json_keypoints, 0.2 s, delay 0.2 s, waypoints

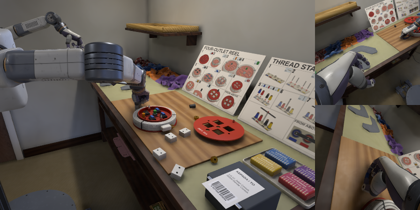R 576 -123 805, 2 3 -100, 57 82 4, 8, tips 17 30 107, 18 62 108, 7 43 74, -10 40 66, -22 39 59. L 422 360 1030, -10 -36 -93, -97 23 2, 27, tips 15 -14 124, 21 -77 125, 6 -34 76, -9 -32 67, -20 -34 61. Base. Camera 162 -966 1225, 49 78 -39, 85 -53 0
{"right": {"points": [573.7, -126.1, 925.2, 568.5, -134.1, 804.8, 584.3, -111.2, 805.8], "thumb": [17.3, 29.8, 106.6], "index": [17.8, 61.8, 108.0], "middle": [6.7, 43.3, 74.2], "ring": [-9.7, 40.4, 65.7], "little": [-21.6, 38.8, 59.5]}, "left": {"points": [434.3, 402.9, 1141.1, 399.3, 365.0, 1030.3, 445.0, 354.3, 1029.5], "thumb": [15.1, -13.6, 124.4], "index": [21.4, -77.0, 124.8], "middle": [5.6, -34.2, 76.3], "ring": [-9.4, -32.5, 66.7], "little": [-20.1, -34.1, 61.1]}, "base": [0.0, 0.0, 0.000]}

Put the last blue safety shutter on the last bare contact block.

{"right": {"points": [572.9, -129.7, 969.6, 570.0, -134.5, 849.3, 581.4, -118.1, 850.0], "thumb": [18.2, 33.4, 104.9], "index": [18.9, 57.8, 106.3], "middle": [6.7, 43.4, 69.8], "ring": [-9.7, 40.5, 61.7], "little": [-20.8, 39.8, 56.1]}, "left": {"points": [434.8, 402.3, 1141.7, 399.4, 364.6, 1030.8, 445.8, 353.8, 1029.9], "thumb": [14.3, -13.8, 124.4], "index": [21.4, -76.8, 124.8], "middle": [5.6, -33.9, 76.5], "ring": [-8.9, -31.9, 68.1], "little": [-18.8, -33.8, 61.7]}, "base": [-0.7, 0.0, 0.000]}
